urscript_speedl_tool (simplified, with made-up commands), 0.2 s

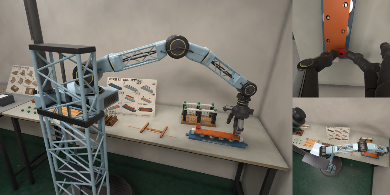R 569 573 946, 0 100 0, 25 0 97, 21, tips 0 -22 175, 30 104 172, 0 22 178, -30 104 172. Base. Camera 653, 1 36 93, 100 -2 0

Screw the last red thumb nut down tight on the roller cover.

speedl(in_tool([0.004, -0.001, 0.000, 0.00, 0.01, 1.73]), a=5)
rq_move(245)
set_thumb([0.000, 0.000, 0.000])
set_index([0.000, -0.009, 0.005])
set_middle([0.000, 0.000, 0.000])
set_ring([0.000, -0.023, 0.006])
set_base([0.000, 0.000, 0.00])
